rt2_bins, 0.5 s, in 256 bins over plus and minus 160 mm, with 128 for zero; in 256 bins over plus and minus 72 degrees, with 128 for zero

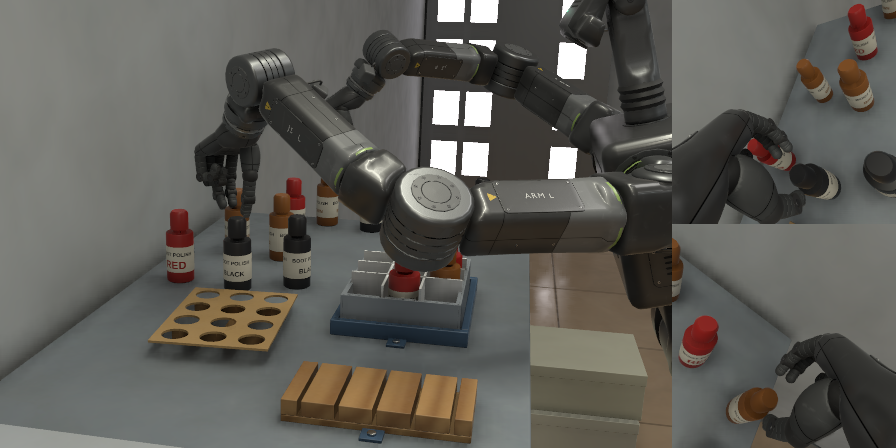R 630 -230 933, 0 0 -100, 100 0 0, 45, tips 15 17 125, 24 77 125, 6 77 125, -10 40 66, -21 39 59. L 679 175 933, 0 0 -100, -71 71 0, 44, tips 15 -17 124, 24 -76 125, 7 -76 125, -10 -40 66, -22 -39 60. Base. Camera 282 1369 1243, 19 -95 -26, -98 -21 2

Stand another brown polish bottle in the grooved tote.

0 128 128 128 128 128 128 136 128 128 128 128 128 128 128 128 128 128 128 128 128 128 128 128 127 110 128 128 127 163 128 124 128 128 132 128 128 132 128 128 128 128 128 128 128 128 128 128
